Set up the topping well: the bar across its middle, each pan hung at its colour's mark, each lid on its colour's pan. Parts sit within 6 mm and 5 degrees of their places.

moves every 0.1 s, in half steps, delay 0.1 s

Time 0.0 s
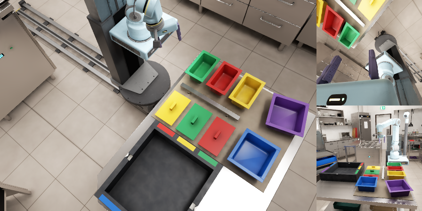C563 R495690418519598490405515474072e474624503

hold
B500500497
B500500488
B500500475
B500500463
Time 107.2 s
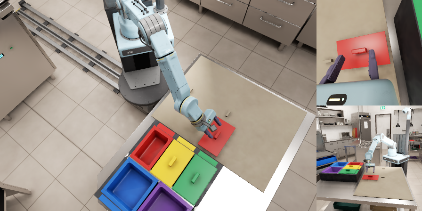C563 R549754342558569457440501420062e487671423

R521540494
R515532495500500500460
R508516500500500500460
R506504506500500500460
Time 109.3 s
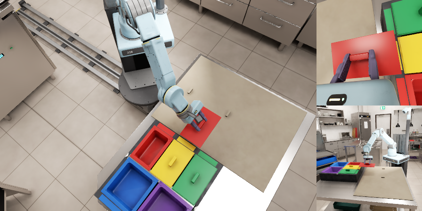C563 R530734344558569457440500420043e475654429

R392494468
R391498466
R393500465
R395502463
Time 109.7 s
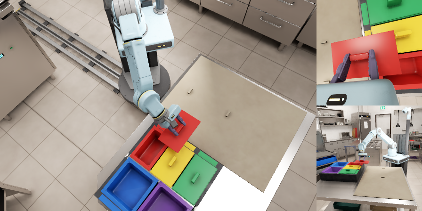C563 R504732337558569457440500420043e460654426

R404504460
R416508457
R444510460
R467508468
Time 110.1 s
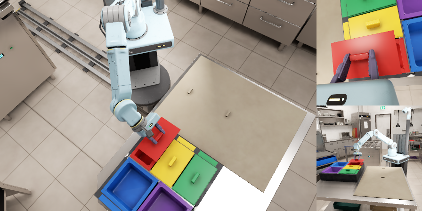C563 R486732329558569457440501420043e453659422

R488504483
R496502493
hold
hold
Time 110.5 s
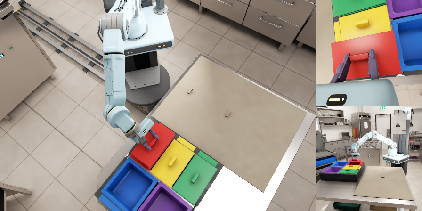C563 R481734324558569457440500420043e451663419

hold
R494514500501500498500
R489528497
R489536497502500499500
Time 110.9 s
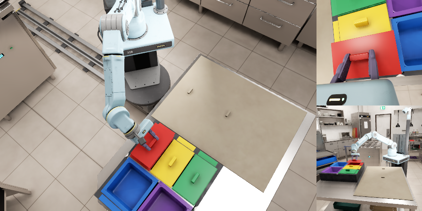C563 R480736324558569457440501420043e451664419

R494536500502500499500
R498530501
R498520501
R500508500
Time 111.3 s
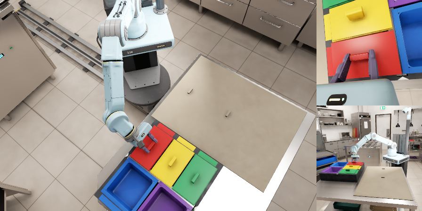C563 R479743324559569458440502420043e449668417

hold
hold
hold
R500502500500500500511
hold
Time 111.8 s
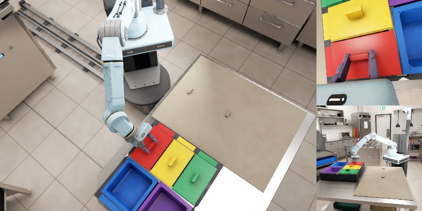C563 R479743324558569458440502420043e449669417

hold
hold
hold
hold
R498478499
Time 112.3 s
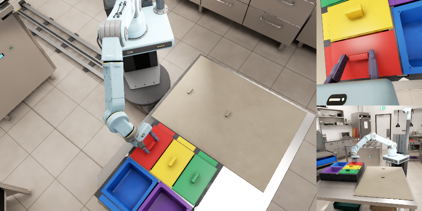C563 R479743324558569458440502420054e449669417

R494454495500500500505
R490426501
R488410510500498500510
R484396515
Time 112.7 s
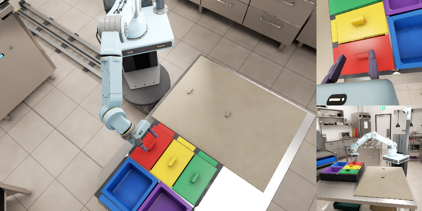C563 R478732324558569458440502420061e450665419

R480392517500500500505
R482398516
R484406515
R487430512
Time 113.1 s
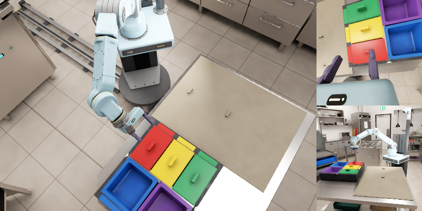C563 R473707328559569458440502420069e449651428

R490454507
R496478501
R500492500
hold
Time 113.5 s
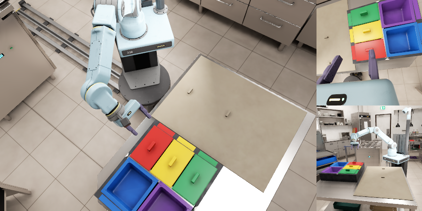C563 R472701329559569458440502420069e449649429

hold
hold
hold
hold
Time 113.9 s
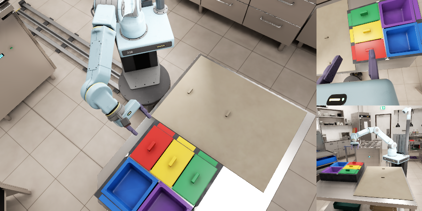C563 R472701329559569458440502420069e449649429

hold
hold
hold
hold
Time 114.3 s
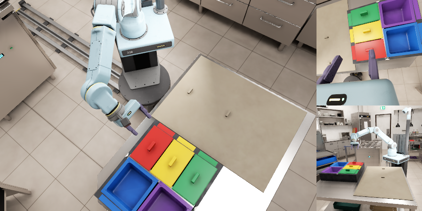C563 R472701329559569458440502420069e449649429

done
